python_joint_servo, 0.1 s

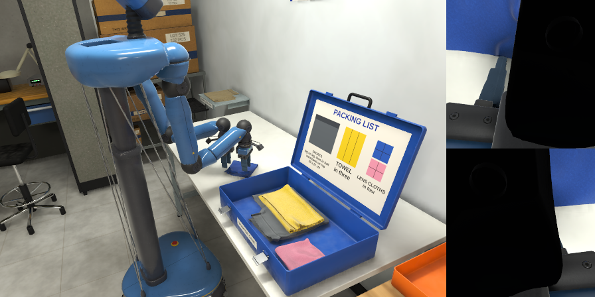R joints -1 -2 115 1 -112 -121, 416 -208 63, 2 1 -100, 84 53 2, 38. L joints -50 13 97 -2 -110 -8, 357 -111 64, 2 2 -100, -85 -53 -3, 38. Torso joints 697. Base. Camera -426 -1337 850, 48 76 -43, 83 -56 -7
right.servo_j([-0.015, -0.036, 2.007, 0.011, -1.948, -2.115])
right.gripper.move(0.038)
left.servo_j([-0.880, 0.224, 1.690, -0.028, -1.914, -0.143])
left.gripper.move(0.038)
torso.move(0.697)
base.move(0.000, 0.000, 0.000)

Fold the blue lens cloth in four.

right.servo_j([-0.009, -0.049, 1.984, 0.020, -1.904, -2.110])
right.gripper.move(0.042)
left.servo_j([-0.883, 0.222, 1.655, -0.041, -1.879, -0.143])
left.gripper.move(0.043)
